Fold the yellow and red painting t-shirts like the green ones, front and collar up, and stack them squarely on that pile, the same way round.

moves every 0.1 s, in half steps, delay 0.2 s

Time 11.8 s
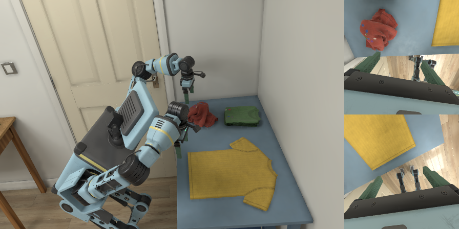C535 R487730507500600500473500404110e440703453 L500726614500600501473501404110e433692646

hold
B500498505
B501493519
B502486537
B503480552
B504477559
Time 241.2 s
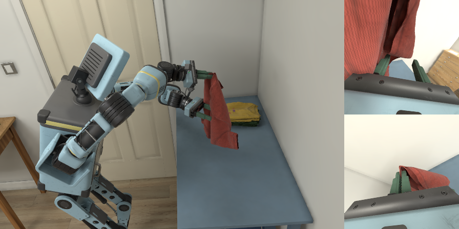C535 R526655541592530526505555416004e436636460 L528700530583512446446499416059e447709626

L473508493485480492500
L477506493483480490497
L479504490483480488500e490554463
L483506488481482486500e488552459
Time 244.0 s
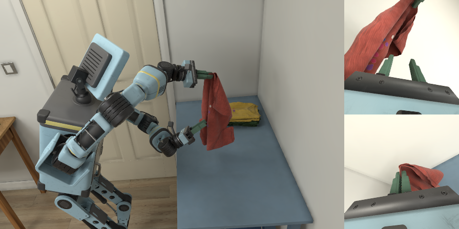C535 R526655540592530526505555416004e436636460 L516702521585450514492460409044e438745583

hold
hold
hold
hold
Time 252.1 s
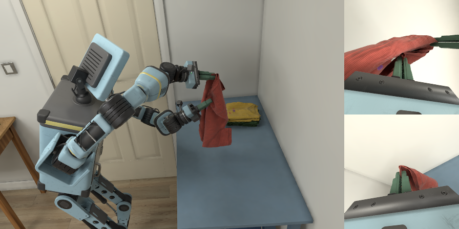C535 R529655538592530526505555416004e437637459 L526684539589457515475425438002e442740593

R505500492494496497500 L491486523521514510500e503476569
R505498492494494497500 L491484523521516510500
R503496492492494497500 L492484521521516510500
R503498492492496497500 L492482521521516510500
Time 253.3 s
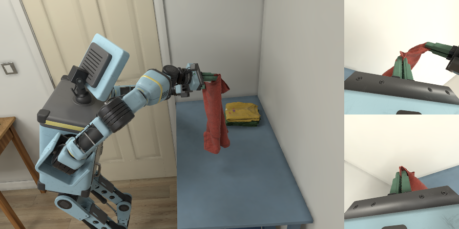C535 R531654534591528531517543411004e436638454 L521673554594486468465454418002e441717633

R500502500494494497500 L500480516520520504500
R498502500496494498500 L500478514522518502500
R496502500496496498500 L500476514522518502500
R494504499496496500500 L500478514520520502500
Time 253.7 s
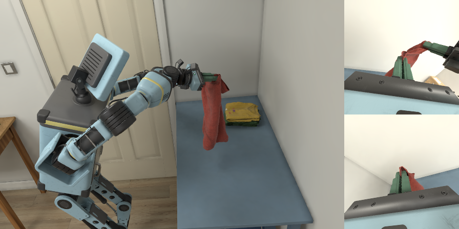C535 R531654534590528534522539410004e438640452 L521669557589496454456465417002e437704643

R494504499496494500500 L500476514520520502500
R494504499496494498500 L502476514520518502500
R494506499496496498500 L502474514520518502500
R494508499496496500500 L502472514522518502500
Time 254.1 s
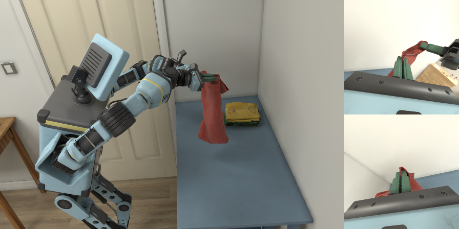C535 R530655534589527537526536410004e438640450 L521663560581506442444478420002e433690649

R494508499496494500500 L502470514522518502500e501462494
R492512501494494497500 L503470510520518502500e507468487
R489524505493492493500 L503470510518518500500
R489532509491490491500 L501468510518518498500
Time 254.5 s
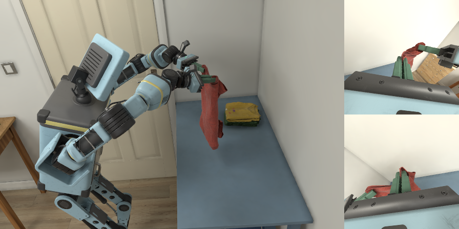C535 R528656534588528539529534411004e437640448 L521657564572518433434489426002e432681649

R491538509493490491500 L503478508514514498500
R493528509495494493516 L503478506508510497500
R495518506496496498500
hold
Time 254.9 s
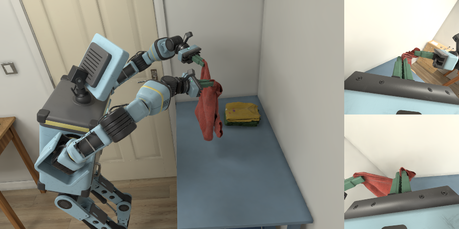C535 R526662536586524544538527411004e439643446 L522651566563527427425498434002e435677645

L498500500502500500500
R500500500500500500520
hold
hold
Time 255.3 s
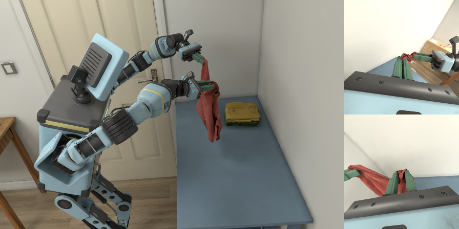C535 R525665537586524545539525412020e440644445 L522650566562528426423500436002e436676644

hold
hold
hold
R498500498
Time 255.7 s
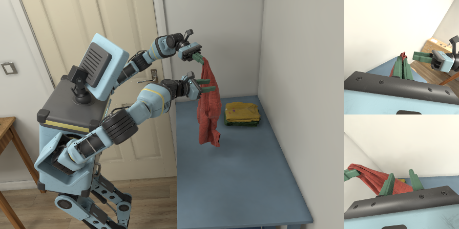C535 R525665537586524545539525412040e440644445 L522650566562528426423500436002e436676644

R491504491 L502498502500502500500
R484506484498500498503 L502494502
R473512475499500494500 L500492504500504500500
R463516468497500494500 L499490506500506500500
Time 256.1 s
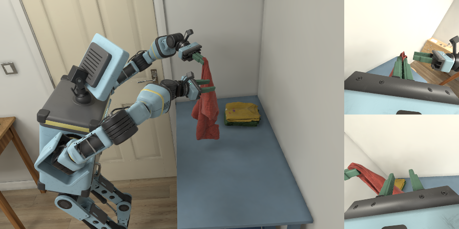C535 R524665536586524545539525412040e439644444 L522649566561528426423500436002e436676644

R460520461497498494500 L501488506500506500500
R458520461497498494500 L501486506500506500500
R458520463497498494500 L501488508500506500500
R461518466497498494500 L501488508500506500500
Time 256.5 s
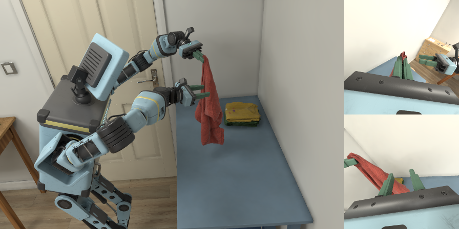C535 R517668529587521545541521411043e437646435 L522647567558528424421500439002e437676643

R471514473498500496500e485506468 L501492506500506500500
R480510482498500498500 L500494504
R489506491
hold
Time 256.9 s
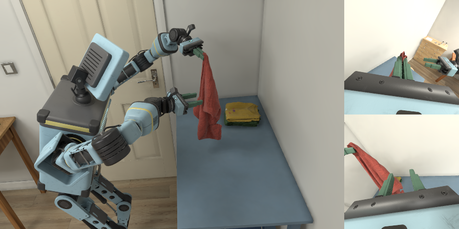C535 R508672522587518546543518411043e434648426 L522645569555528421418500443002e438675641

hold
hold
hold
hold
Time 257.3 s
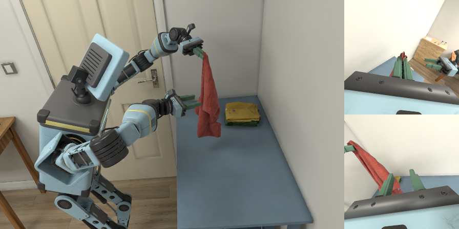C535 R507673520587518546543517411043e433648424 L522645569555528421418500443002e438675641

hold
hold
hold
hold
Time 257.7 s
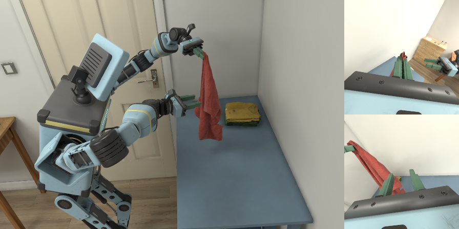C535 R507673520587518546543517411043e433648424 L522645569555528421418500443002e438675641

hold
hold
hold
hold
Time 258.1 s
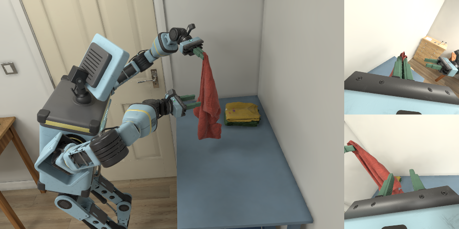C535 R507673520587518546543517411043e433648424 L522645569555528421418500443002e438675641

hold
hold
hold
hold
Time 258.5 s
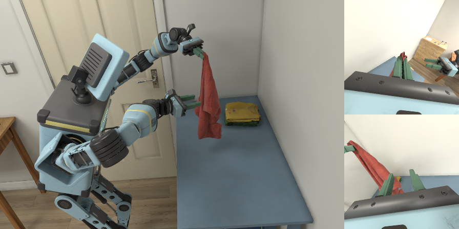C535 R507673520587518546543517411043e433648424 L522645569555528421418500443002e438675641

hold
hold
hold
hold
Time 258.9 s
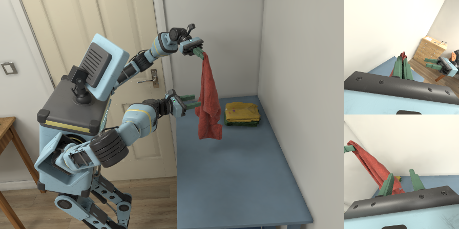C535 R507673520587518546543517411043e433648424 L522645569555528421418500443002e438675641

hold
hold
hold
hold
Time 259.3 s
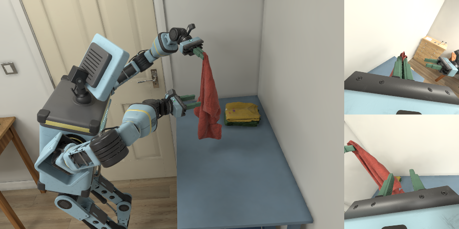C535 R507673520587518546543517411043e433648424 L522645569555528421418500443002e438675641

hold
hold
hold
hold
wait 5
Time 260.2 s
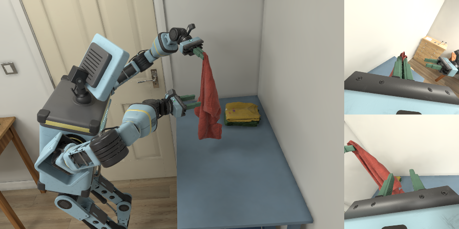C535 R507673520587518546543517411043e433648424 L522645569555528421418500443002e438675641

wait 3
R500504502502500502500
R498512504505498507500
R497522510513498513500
R495532513518498522500e508508503
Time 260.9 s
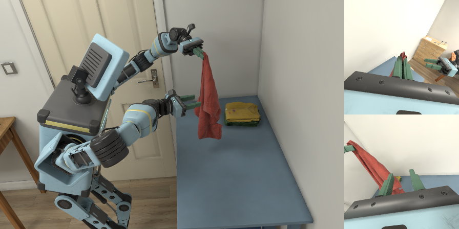C535 R507673521587518546543519412043e433648424 L522645569555528421418500443002e438675641

R490542519523496531500e508508503
R485550525530496537500e512516503
R481560530535496546500e516524502
R474562533539496552500e516526500
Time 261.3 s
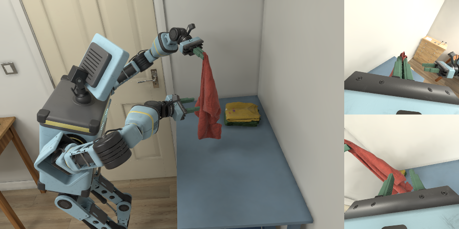C535 R505681524581527552539540417043e435651424 L522645569555528421418500443002e438675641

R468562539544498559500e518528502
R461566542549502568500e520534502
R455562545552504574500e520538502
R451554547554506580500e520540502
